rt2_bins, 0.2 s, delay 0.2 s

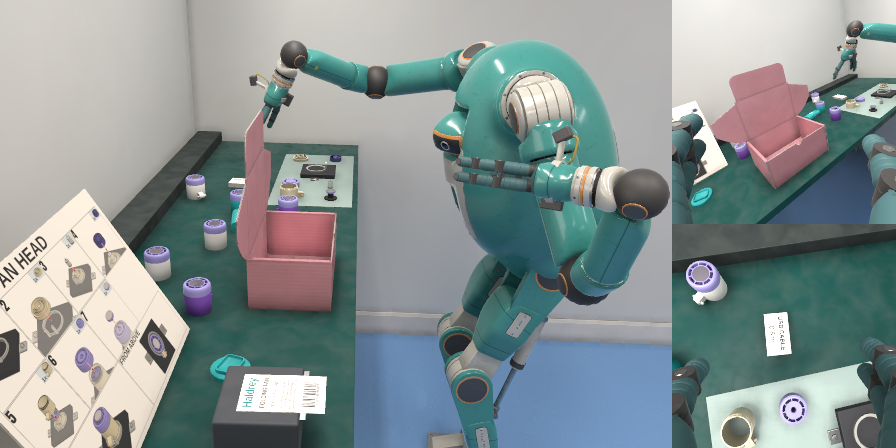R 637 -269 170, 43 -14 -89, -16 -98 8, 125, tips 0 -72 146, 12 70 147, -12 70 147. L 169 456 300, 83 -55 -7, -55 -79 -28, 126, tips 0 75 145, 12 -74 147, -12 -74 147. Base. Camera 384 1405 607, 2 -92 -39, -100 -3 2

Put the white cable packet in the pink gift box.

0 134 126 101 128 128 128 67 128 131 128 128 121 128 128 121 128 128 128 128 128 128 128 0 128 128 128 128 128 128 128 128 128 128 128 128
